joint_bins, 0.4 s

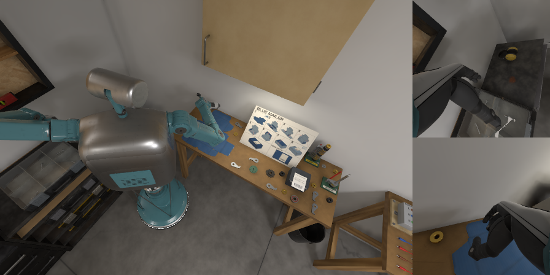R joints 8 42 -7 103 2 -83 108, 470 -486 80, 42 3 -91, 7 -100 0, 27, tips 17 18 106, 16 76 107, 6 44 74. L joints 32 121 -64 122 78 -26 38, 285 526 192, -17 -4 -98, -95 -26 17, 96, tips 15 12 123, 21 -106 124, 4 -106 125. Torso joints 374. Base. Camera -526 -259 1149, 56 -11 -82, -14 -99 4

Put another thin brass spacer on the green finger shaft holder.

179 92 95 64 103 150 125 71 128 128 128 128 128 128 128 128 128 128 128 128 128 128 128 128 255 128 128 128 128 128 128 128 128 128 128 128 128 128
